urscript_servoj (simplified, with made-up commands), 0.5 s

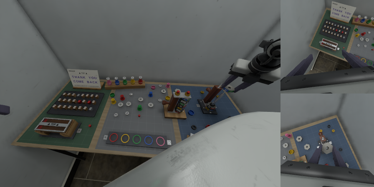R joints 110 119 -94 122 -110 97 59, 260 -607 1017, 18 -32 -93, -86 -51 1, 43. L joints 145 71 -119 121 -80 87 47, 428 320 1138, 37 0 -93, 0 -100 0, 128. Torso joints 392. Base. Head -25 48. Camera 141 -33 1360, 61 -28 -74, -42 -91 0
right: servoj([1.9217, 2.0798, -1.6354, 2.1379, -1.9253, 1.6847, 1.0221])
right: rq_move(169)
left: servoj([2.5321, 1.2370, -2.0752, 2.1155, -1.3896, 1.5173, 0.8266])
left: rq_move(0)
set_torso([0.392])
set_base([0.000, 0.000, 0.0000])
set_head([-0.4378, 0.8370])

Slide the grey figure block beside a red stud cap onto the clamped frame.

right: servoj([1.8844, 2.1104, -1.7260, 2.1488, -1.9741, 1.5648, 1.0476])
right: rq_move(189)
set_head([-0.4367, 0.8369])
